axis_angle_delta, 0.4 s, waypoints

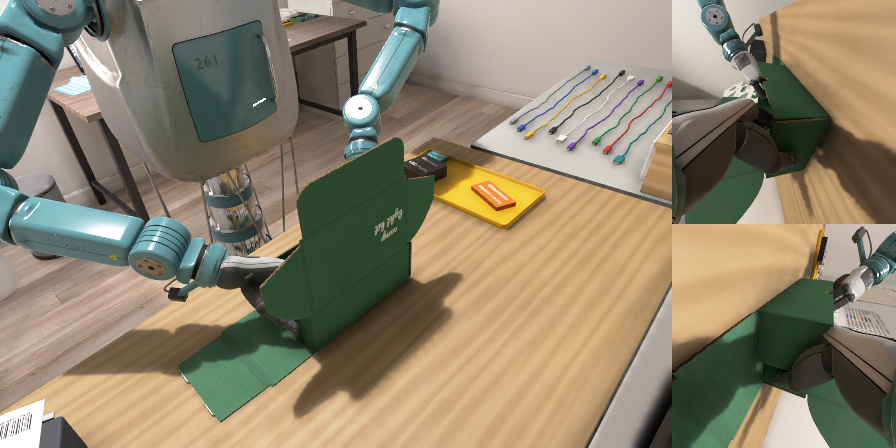R 523 -215 31, 80 -3 -60, 3 100 0, 0, tips 12 38 124, 22 51 125, 4 51 125. L 500 -10 51, 65 -3 -76, 0 100 -5, 13, tips 13 -32 123, 21 -57 123, 5 -64 124. Base. Camera 901 -465 537, -59 54 -60, 72 69 -8

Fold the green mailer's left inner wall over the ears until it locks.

right position: -0.2 -0.1 -1.1; rotation: -0.21 -0.87 0.45 1.9; thumb: 0.5 1.9 -0.7; index: -0.2 -0.9 -0.3; middle: 0.1 -0.6 -0.3
left position: -2.0 -1.9 4.3; rotation: -0.10 0.90 0.42 15.1; gripper: 3.1; thumb: 0.2 1.2 0.1; index: 0.0 -1.2 0.2; middle: 0.0 -0.7 0.1
base: 0.0 0.0 0.0
